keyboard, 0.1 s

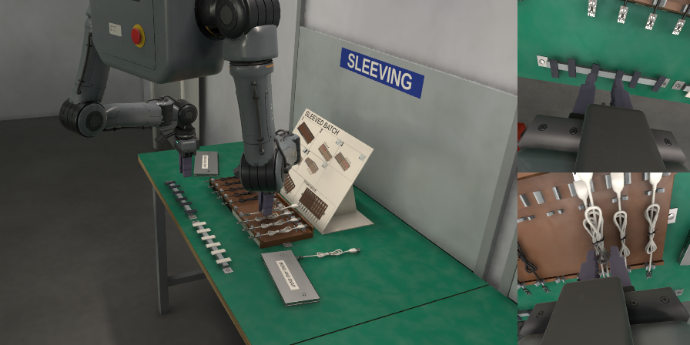R 50 742 1372, 1 100 -1, 41 -1 -91, 20. L -218 713 1564, 0 100 0, 42 0 -91, 26. Base. Camera 809, 2 41 91, 100 -4 0

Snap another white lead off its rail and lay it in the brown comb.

R> a12 f2 w14 x20
